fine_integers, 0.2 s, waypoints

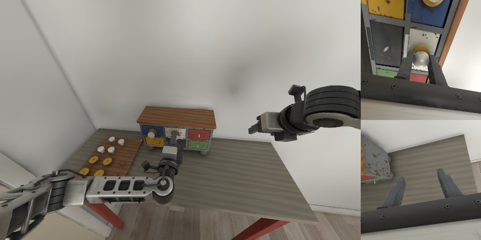R 471 -216 236, 56 2 -83, 5 -100 0, 62. L 479 96 147, 100 5 0, 1 -5 100, 28. Base. Camera 125 14 526, 78 12 -62, 16 -99 0
47143,-21585,23575,-29898,-696,-9258,6250,47864,9593,14695,12257,12239,12759,2849,0,0,0

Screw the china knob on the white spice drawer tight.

47103,-21567,23527,-29787,-669,-9476,6250,47856,9599,14735,19104,5966,19358,2362,2,1,1
